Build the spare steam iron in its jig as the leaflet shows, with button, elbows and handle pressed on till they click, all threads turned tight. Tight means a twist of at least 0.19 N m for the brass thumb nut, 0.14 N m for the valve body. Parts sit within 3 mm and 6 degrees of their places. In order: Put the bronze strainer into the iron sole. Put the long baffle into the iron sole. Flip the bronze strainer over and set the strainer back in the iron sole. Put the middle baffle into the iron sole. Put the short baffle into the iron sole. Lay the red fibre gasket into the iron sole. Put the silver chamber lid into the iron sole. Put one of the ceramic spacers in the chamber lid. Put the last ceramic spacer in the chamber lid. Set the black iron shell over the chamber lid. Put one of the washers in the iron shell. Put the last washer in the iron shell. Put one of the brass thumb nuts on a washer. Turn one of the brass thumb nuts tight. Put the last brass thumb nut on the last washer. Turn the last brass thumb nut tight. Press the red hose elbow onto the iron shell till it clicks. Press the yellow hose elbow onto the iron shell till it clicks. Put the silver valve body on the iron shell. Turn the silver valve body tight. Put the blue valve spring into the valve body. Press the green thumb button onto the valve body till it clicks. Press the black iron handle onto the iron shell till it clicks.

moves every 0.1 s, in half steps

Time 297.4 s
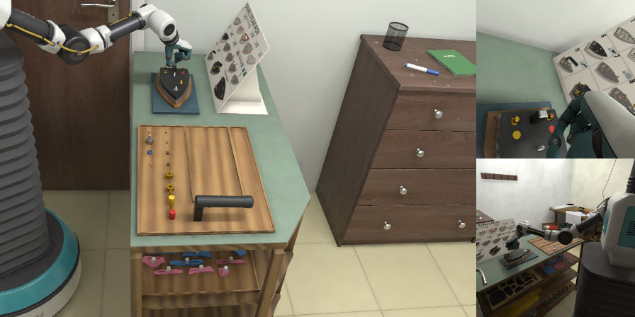C537 R471719663500600500551500586005t517531607i518559608m507543569r490541561l478540555e396675595

R500522500
R502530499
R500528500
R500520500
R497508500
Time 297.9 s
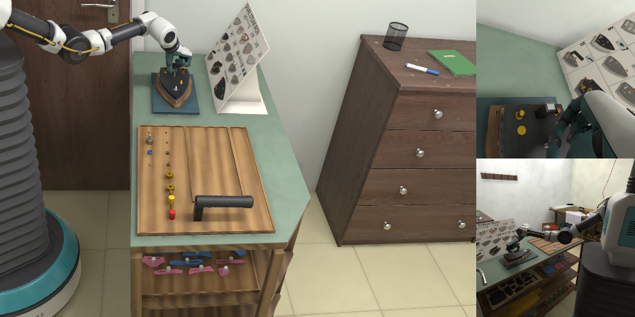C537 R472726663500600500551500586005t517531607i518559608m507543569r490541561l478540555e397675595

R497500500
hold
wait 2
R497498500
R497500500
R497502500502500499500
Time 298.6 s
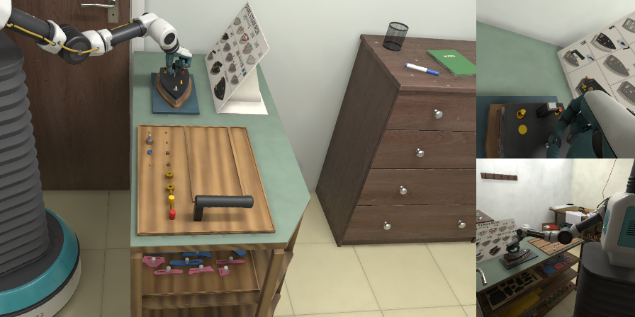C537 R472727663500600500551500586005t517531607i518559608m507543569r490541561l478540555e397675595

R497502500
R499502498
hold
hold
R497498503
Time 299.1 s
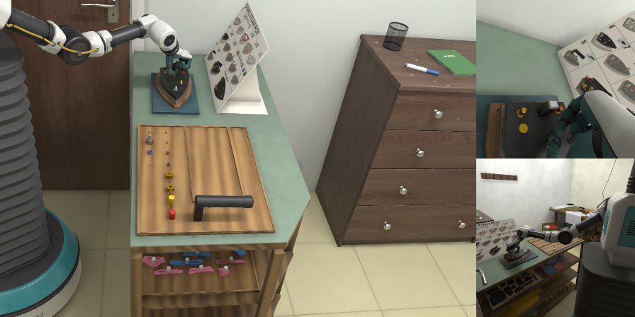C537 R472728663500600501551499586005t517531607i518559608m507543569r490541561l478540555e397675595

hold
R496498501
R494496500
hold
R496498498
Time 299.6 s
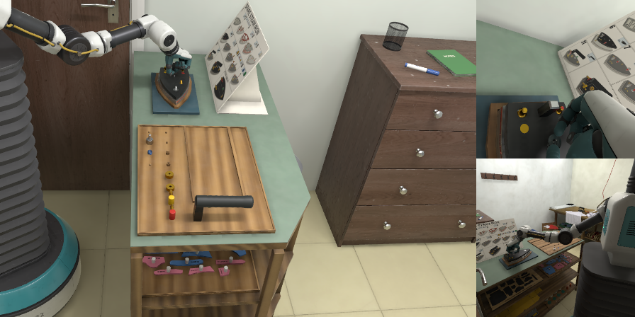C537 R472728663500600501551499586005t517531607i518559608m507543569r490541561l478540555e397676595

R497498497
R500498497
R500496500
R498496501
R496498501
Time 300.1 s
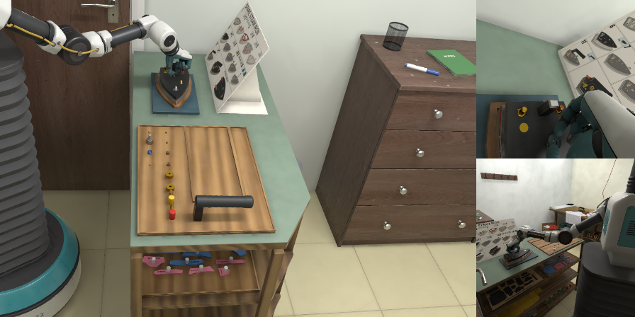C537 R472728663500600501551499586005t517531607i518559608m507543569r490541561l478540555e397675595

R496502501
R497506500
R497506500
R497506500
R497506500
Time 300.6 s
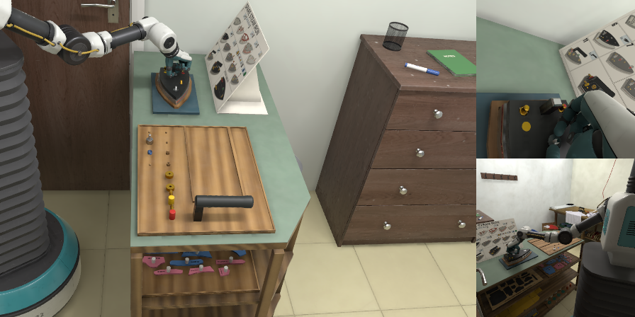C537 R472730663500600501551499586005t517531607i518559608m507543569r490541561l478540555e397675595

R497508500
R497504500
hold
hold
Rt500501499i500499499
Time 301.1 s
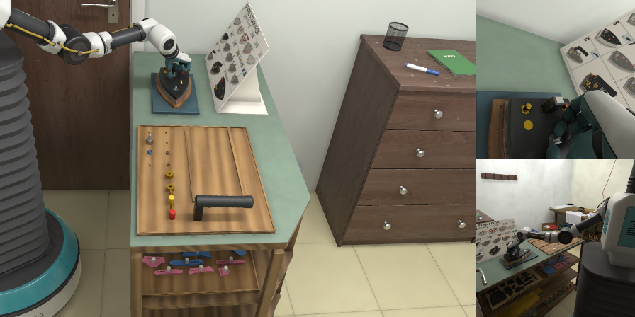C537 R472731663500600501551499586005t517531607i518559608m507543569r490541561l478540555e397675595

Rt500500501i500499500
R497500500t500498500i500502500
Rt500495501i500504500
Rt500492501i499509500m500500501r500500501l500500501
Rt500492501i499510500m500500503r500500502l500500502
